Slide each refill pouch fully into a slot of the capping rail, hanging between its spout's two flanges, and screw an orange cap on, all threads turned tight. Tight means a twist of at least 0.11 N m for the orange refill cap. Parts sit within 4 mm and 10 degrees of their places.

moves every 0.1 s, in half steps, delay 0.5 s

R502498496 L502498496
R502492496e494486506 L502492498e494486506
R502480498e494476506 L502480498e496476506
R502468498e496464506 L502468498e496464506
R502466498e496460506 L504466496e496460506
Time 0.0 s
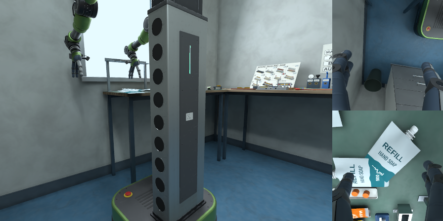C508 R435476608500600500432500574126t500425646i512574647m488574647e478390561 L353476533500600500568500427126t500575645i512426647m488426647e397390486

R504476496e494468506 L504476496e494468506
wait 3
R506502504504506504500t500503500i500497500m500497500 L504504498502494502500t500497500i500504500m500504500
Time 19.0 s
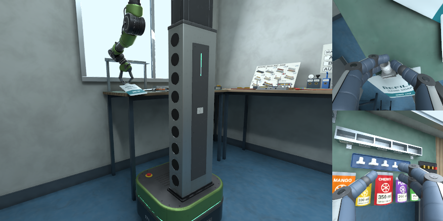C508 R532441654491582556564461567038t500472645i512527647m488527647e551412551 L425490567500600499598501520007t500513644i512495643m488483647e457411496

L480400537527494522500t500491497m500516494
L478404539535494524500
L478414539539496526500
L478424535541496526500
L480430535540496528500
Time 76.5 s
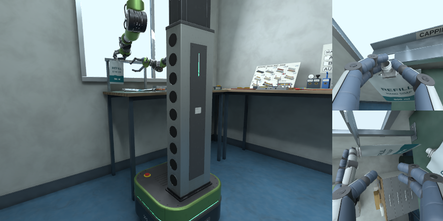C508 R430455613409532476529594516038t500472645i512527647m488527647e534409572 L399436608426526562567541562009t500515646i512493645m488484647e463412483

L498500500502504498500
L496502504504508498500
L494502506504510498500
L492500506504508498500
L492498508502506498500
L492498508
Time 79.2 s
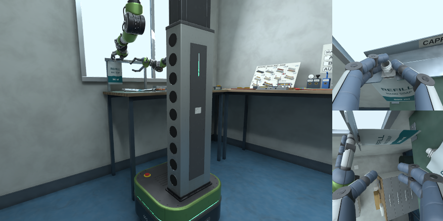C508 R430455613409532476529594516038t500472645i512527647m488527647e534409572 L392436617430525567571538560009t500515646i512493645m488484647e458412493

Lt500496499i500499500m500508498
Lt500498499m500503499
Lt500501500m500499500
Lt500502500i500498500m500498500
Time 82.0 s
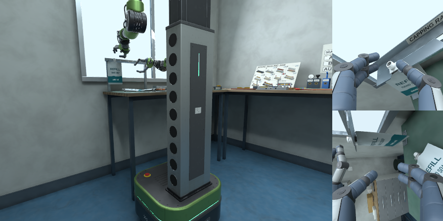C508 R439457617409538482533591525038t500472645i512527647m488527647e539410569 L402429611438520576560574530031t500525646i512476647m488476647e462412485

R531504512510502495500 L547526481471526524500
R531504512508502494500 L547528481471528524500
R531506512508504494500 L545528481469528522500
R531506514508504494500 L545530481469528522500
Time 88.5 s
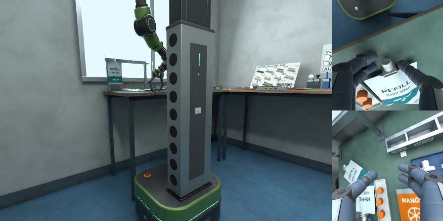C508 R499468643441576528577542548038t500472645i512527647m488527647e548412552 L479501574477597509405479478037t500528646i512473647m488473647e471409507

Lt500492496i500504498m500507497
Lt500491497i500506499
Li500504499m500508498
hold
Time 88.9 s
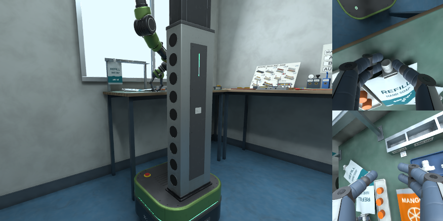C508 R499468643441576528577542548038t500472645i512527647m488527647e548412552 L479502574477597510405479478015t500516646i512484646m488484647e471409507

Lm500509497
Li500501500
hold
hold
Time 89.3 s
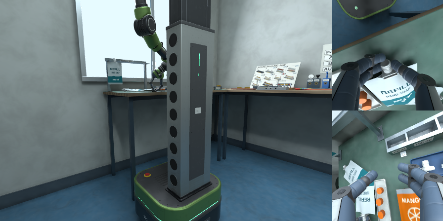C508 R499468643441576528577542548038t500472645i512527647m488527647e548412552 L479502574477597510405479478010t500514644i512489645m488484647e471409507

L493492488500506500500t500490496i500504498m500513495
L485486479500510500500t500485493i500508496m500517493
L474486464500520500500t500485493m500518493
L466490456502526500500
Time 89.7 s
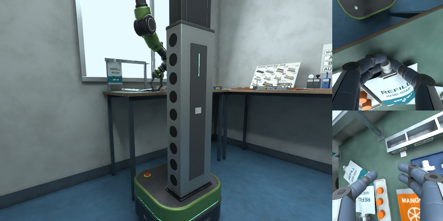C508 R499468643441576528577542548038t500472645i512527647m488527647e548412552 L479502574477597510405479478010t500514644i512490645m488484647e471409507

L457494445500536500500m500520492
L453496443500540500500t500487495i500501500
L453496443500544500500
L453498445502544500500
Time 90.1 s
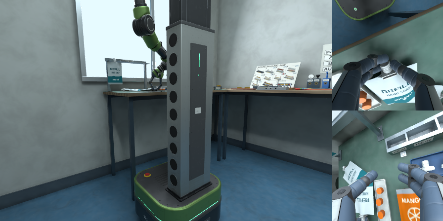C508 R499468643441576528577542548038t500472645i512527647m488527647e548412552 L477500571477597511404479483005t500512643i512496642m488483647e468411502

L455498445502546500500
L455500447502546500500
L457500449500546500500
L459500454500546500500
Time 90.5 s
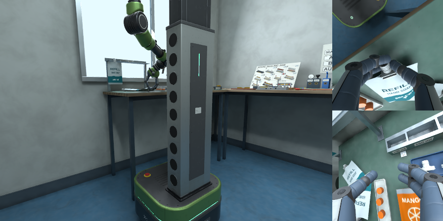C508 R499468643441576528577542548038t500472645i512527647m488527647e548412552 L469500563480597515402480505004t500512644i512497642m488483647e458412486

L459500454502544500500
L458500456502544500500
L460502456502544500500
L462502458500546500500
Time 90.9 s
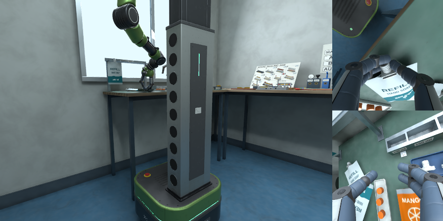C508 R499468643441576528577542548038t500472645i512527647m488527647e548412552 L462500554486597520407480531004t500512644i512497642m488483647e449409470

L464502460500544500500
L466502462502542500500
L472504468502536500500
L477506475502530500500m500521491
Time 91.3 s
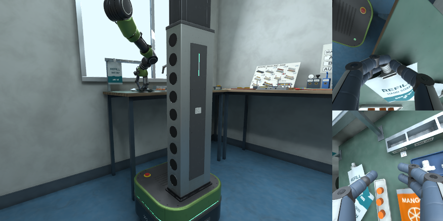C508 R499468643441576528577542548038t500472645i512527647m488527647e548412552 L455500547492597524419480555004t500511644i512497642m488483647e447405455

L485506483502520500500
L491508489502514500500
hold
L498504498
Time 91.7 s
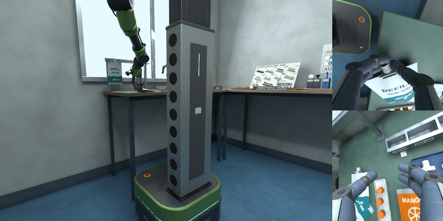C508 R499468643442576528577542548038t500472645i512527647m488527647e548412552 L448501540498597525435480573004t500511644i512497642m488483647e457400443

hold
hold
hold
hold
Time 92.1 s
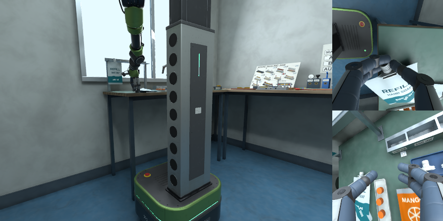C508 R499468643441576528577542548038t500472645i512527647m488527647e548412552 L446502538500597526443479579004t500512644i512497642m488483647e468399442

hold
L502502502t500488495i500502499
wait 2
Lt500493498i500497502m500518493
Lt500492497i500498501m500519492
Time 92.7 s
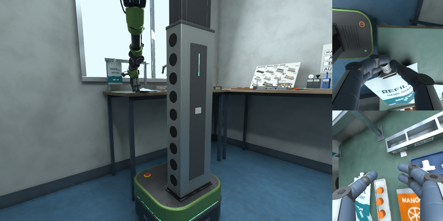C508 R499468643442576528577542548038t500472645i512527647m488527647e548412552 L446502538500597526443479579004t500512644i512497642m488483647e468399442

Lt500489496i500499500m500520491
Lt500492497i500499500m500516493
Lt500494498m500512496
Lt500498500m500504499
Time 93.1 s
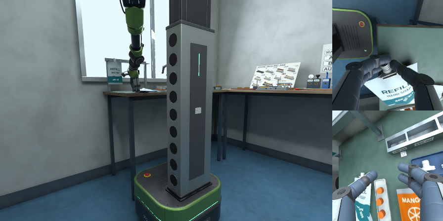C508 R499468643442576528577542548038t500472645i512527647m488527647e548412552 L447502538500597526443479579005t500512644i512497642m488483647e468399443

Lt500501500m500499500
Lt500502500i500498501m500498500
Lt500503500i500496501m500497500
Lt500504500i500495501m500496500
Lt500513500i500484502m500489499
Li500483503m500489500
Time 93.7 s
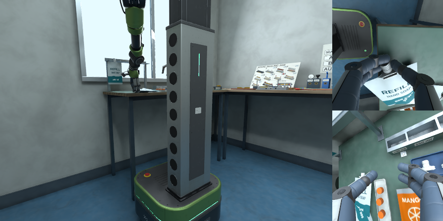C508 R499468643442576528577542548038t500472645i512527647m488527647e548412552 L447502538500597526443479579008t500514645i512495642m488482647e468399443

Li500485503m500493500
Li500490502m500499500
L500498498i500490502
L500490498i500489502
L500478496i500489502m500501500
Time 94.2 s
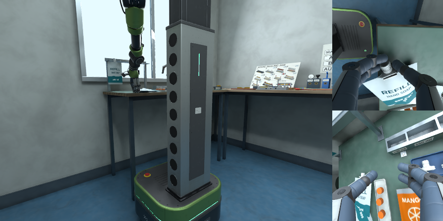C508 R499468643442576528577542548038t500472645i512527647m488527647e548412552 L447502538500597526443479579024t500522645i512486644m488476647e468399443

L500460498500498500500i500495501
R498500498 L500448498500494496500i500501500
R492502496498498500500 L500456500505478486500i500503500
R484504493496496498500 L498472500507462474500
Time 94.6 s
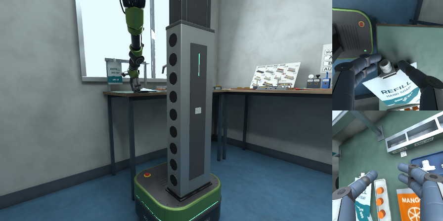C508 R499468643442576528577542548038t500472645i512527647m488527647e548412552 L446502538500597526443479579036t500528645i512478645m488472647e468399442

R478506491494492498500 L498486500512444465500
R475508489492492496500 L496492502515436457500
R475508489492492496500 L496494502517430455500
R475508487492492496500 L494494502517430455500
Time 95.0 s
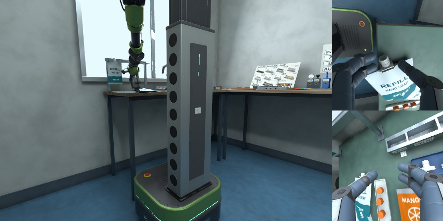C508 R499468643442576528577542548038t500472645i512527647m488527647e548412552 L446495538501597526441480578039t500528645i512471647m488473647e469397439

R475508489492490496500 L494496502517430455500
R473508488492490496500 L494496502517430455500
R473508488492492496500 L492498502518428457500
R473508486492492496500 L492496504518428457500
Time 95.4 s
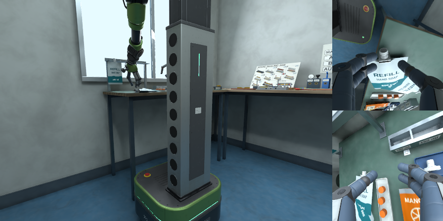C508 R495469641442578523576542549038t500472645i512527647m488527647e548412554 L446492538512593534416491554038t500528645i512473647m488473647e474396439

R473508486492492496500 L490498503518428457500
R473506486494492496500 L490496503518430457500
R473506488494492496500 L490498503520430457500
R473508486494492496500 L488498503520430457500
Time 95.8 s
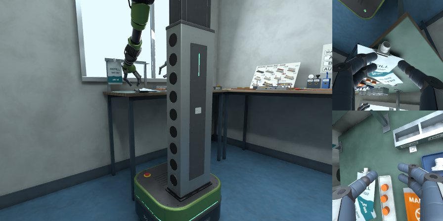C508 R490471639443581516574542552038t500472645i512527647m488527647e548412557 L445491539518585550402513515038t500528645i512473647m488473647e479396441

R473508486492492494500 L488500503520430457500
R473508486492492494500 L486498503520430457500
R473506486492492494500 L484498503520430457500
R473506486494492494500 L482498503520428457500
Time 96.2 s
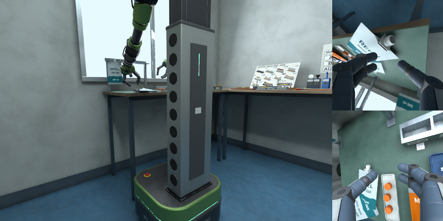C508 R486472637445583510573542553038t500472645i512527647m488527647e547412559 L443491541514574566411538476038t500528645i512473647m488473647e481396442

R471506486494492494500 L482498503520428457500
R471506486494492494500 L480498503520428457500
R471508486492492494500 L480498503520430457500
R473508484494492494500 L478498503520430457500
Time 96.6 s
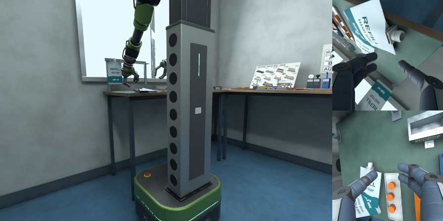C508 R481474635447585504572542555038t500472645i512527647m488527647e546412562 L441490541500563578440562450038t500528645i512473647m488473647e483396443

R473508484494492492500 L480498505520430457500
R471506484494492492500 L478498505520430457500
R471506484494492492500 L480498505518430457500
R471506484494492492500 L478500505518428457500
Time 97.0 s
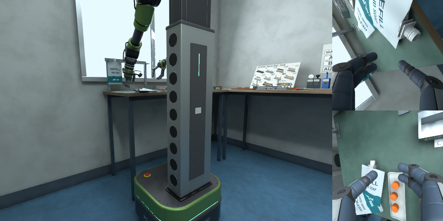C508 R476475632451587498571541557038t500472645i512527647m488527647e544411565 L437490542481555581482580442038t500528645i512473647m488473647e483397444

R473506486496492492500 L480498507519428455500
R473506486496494492500 L480498507519430455500
R473506484496494492500 L480498507519430455500
R473506484496494492500 L480498507517430457500
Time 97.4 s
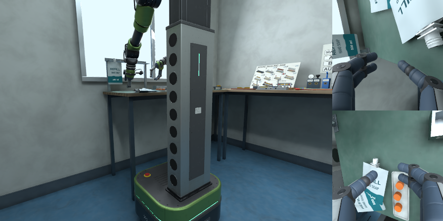C508 R471477630455589493570540559038t500472645i512527647m488527647e542411569 L432490543461553575526585454038t500528645i512473647m488473647e483398445

R473506484494494492500 L480496507517430455500
R473506484496494492500 L479496509517430455500
R473506486496494492500 L481496509517430455500
R475508485496494492500 L483496509517430455500
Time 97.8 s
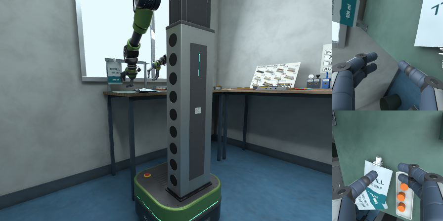C508 R466478627460591489570538561038t500472645i512527647m488527647e539410572 L428490544446558561562576482038t500528645i512473647m488473647e482399448

R477506485496496492500 L483496509517430455500
R477506485498496492500 L483496509517430453500
R479506485499496490500 L485496511515430453500
R477508485499496490500 L485494511515430453500
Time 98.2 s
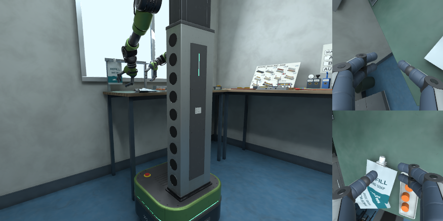C508 R461479625466593485570536562038t500472645i512527647m488527647e536409574 L425490545441569543580556520038t500528645i512473647m488473647e482401452

R479506487499496490500 L487494509515432453500
R479508487499496490500 L487494509517432451500
R481508489501498490500 L487496509517432451500
R483510489501498490500 L487494509517432451500
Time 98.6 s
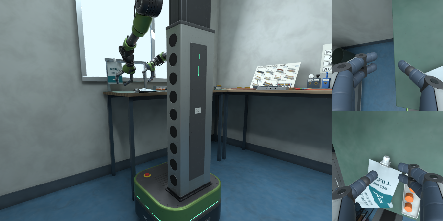C508 R457481622471594482570533564038t500472645i512527647m488527647e533408577 L422489546447581526576531558038t500528645i512473647m488473647e482404457

R487512489501498490500 L487494509515434451500
R488512491501498490500 L490494507515434449500
R488512491501500490500 L489494509515436449500
R492514494501500490500 L490494507515440453500
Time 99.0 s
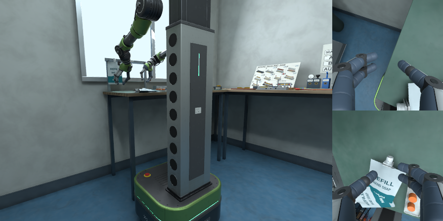C508 R453483620477595481570530565038t500472645i512527647m488527647e529407579 L420489548465592515551505586038t500528645i512473647m488473647e482405463

R496520494500500492500 L492494506512452463500
R498524496500500494500 L496496504510466473500
R500530498 L500498500507482484500
R500534498 L500498500502492492500
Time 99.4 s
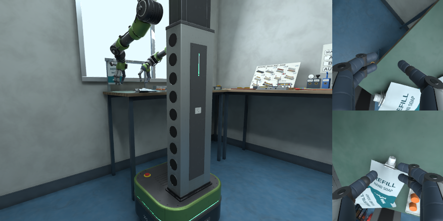C508 R450485619484597481571525566038t500472645i512527647m488527647e526406580 L418488550488598514512487598038t500528645i512473647m488473647e482407469

R502524500
R502512500502500500500
hold
hold
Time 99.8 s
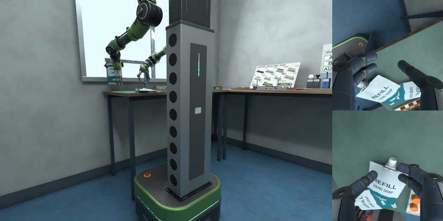C508 R450489618488597481572522566038t500472645i512527647m488527647e523405582 L417488551505598521481481596038t500528645i512473647m488473647e481408472

hold
hold
R498512502502496498500
R494526506502492498500
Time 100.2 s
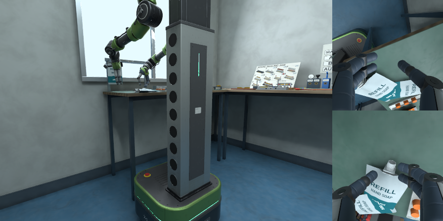C508 R450493618489598481572521566038t500472645i512527647m488527647e522404583 L417488551507597521479481596038t500528645i512473647m488473647e481408473

R494536506
R496536504502496500500
R500530500
R502522498
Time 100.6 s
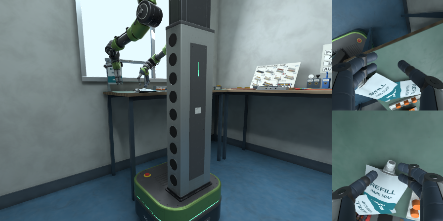C508 R450493618489598482572521566038t500472645i512527647m488527647e522404584 L417487551507598521479481596038t500528645i512473647m488473647e481408473

R502512498
hold
hold
hold
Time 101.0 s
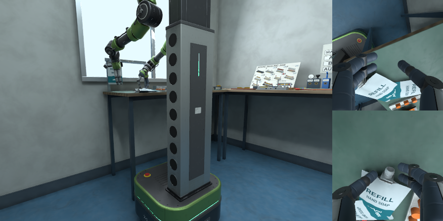C508 R449499619490598482570519569038t500472645i512527647m488527647e516400589 L417488552507598521479481596038t500528645i512473647m488473647e481408473

hold
hold
R502502498t500508500i500491500m500491500
R502506498t500512500i500488500m500488500
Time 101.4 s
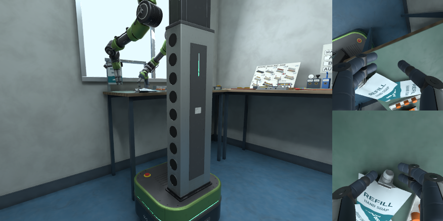C508 R449501619490598483570519569038t500472645i512527647m488527647e515399590 L417487551507598521479481596038t500528645i512473647m488473647e481408472

Rt500512500i500487500m500487500
Rt500503500i500498500m500498500
Rt500504499i500496499m500496499
Rt500507498i500494498m500494498
Rt500509496i500492497m500492497
Rt500508497i500494498
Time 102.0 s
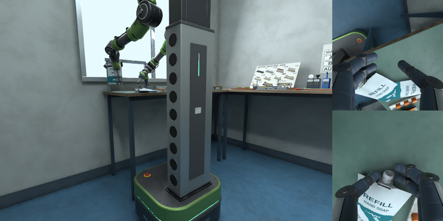C508 R449502619490598483570519569019t500482645i512518647m488518647e514398591 L417487551507598521479481596038t500528645i512473647m488473647e481408473

Rm500492498
Rt500505499m500491497
hold
Rm500490497
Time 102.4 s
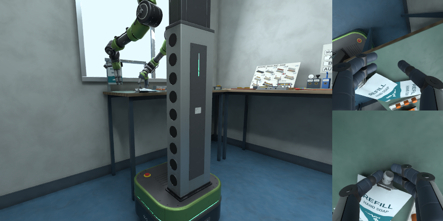C508 R449502619490598483570519569011t500485645i512512645m488516647e514398591 L417487551507598521479481596038t500528645i512473647m488473647e481408473

hold
hold
Rt500511495i500495498m500486495
Rt500517492i500491496m500482493
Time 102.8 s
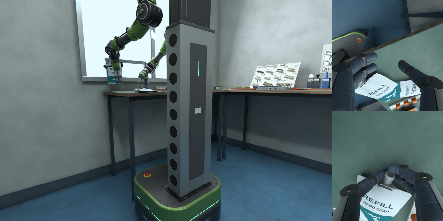C508 R449502619490598483570519569009t500486644i512509644m488516647e514398591 L417487551507598521479481596038t500528645i512473647m488473647e481408473

R502494500502504500500
R504490500502506500500i500494498m500481492
R508490502502512500500m500479491
R510490503500516502500
R512494505500522502500t500514494
R512494507500526502500
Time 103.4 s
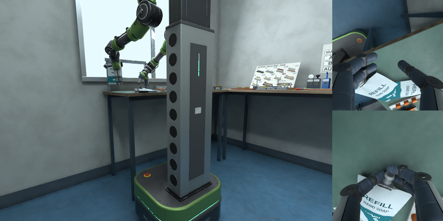C508 R449502619490598483570519569005t500488644i512503642m488516647e514398591 L417487551507598521479481596038t500528645i512473647m488473647e481408473

R514496507500528500500
R516498507500528500500t500513494
R514500505500530500500
R514500505500530500500t500512495i500501500
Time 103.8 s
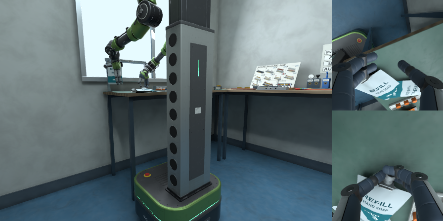C508 R450501620489598484575519564003t500489643i512500641m488517647e519402587 L417487551507598521479481596038t500528645i512473647m488473647e481408473

R514500505500530500500
R514500507500526500500
R512504505500522500500
R510504505502518500500
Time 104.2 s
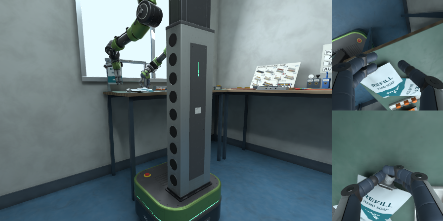C508 R452500621486598486584519551003t500489643i512500641m488517647e525405582 L417487551507598521479481596038t500528645i512473647m488473647e481408473

R506506500502514500500
R504508500
hold
hold
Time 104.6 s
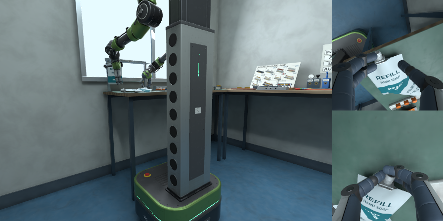C508 R454500623484598488591519535003t500489644i512501641m488517647e529407578 L417487551507598521479481596038t500528645i512473647m488473647e481408473

hold
hold
R502498498
L498506500502502500500
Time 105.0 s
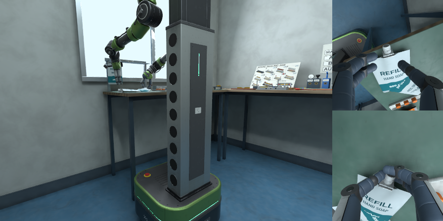C508 R455502623483598490594519529003t500489644i512501641m488517647e530408577 L417487551507598521479481596038t500528645i512473647m488473647e481408473

L492520504504508498500
L484536507506512498500
L479546509506516496500
L484548507504514498500
L490546503502508498500
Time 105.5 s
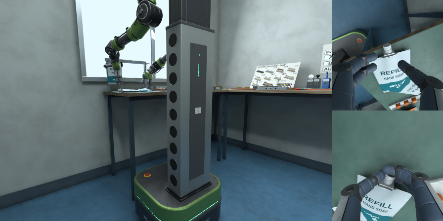C508 R455502623483598490594519529003t500489644i512501641m488517647e530408577 L417487551507598521479481596038t500528645i512473647m488473647e481408473

L498538500
L500528498
Rt500511495i500499500m500478490 L502518498
L502510498
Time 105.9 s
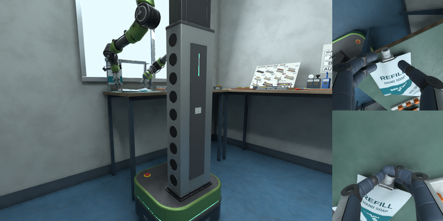C508 R455502623483598490594519529003t500489644i512501641m488517647e530408577 L414494553510597523485478596038t500528645i512473647m488473647e476410478

hold
hold
hold
L500502500t500497500i500504500m500504500
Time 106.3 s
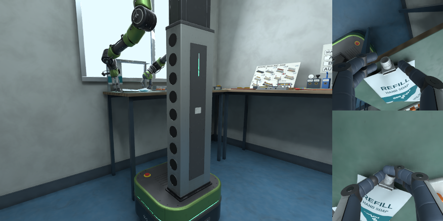C508 R455502623483598490594519529003t500489644i512501641m488517647e530408577 L413500553511596524488478597038t500528645i512473647m488473647e473410480

L498504498502498502500t500489500i500512500m500512500
Li500512500m500512500
L500502498t500489501i500513500m500512500
Lt500499500i500502499m500502499
Lt500495498i500504498m500504498
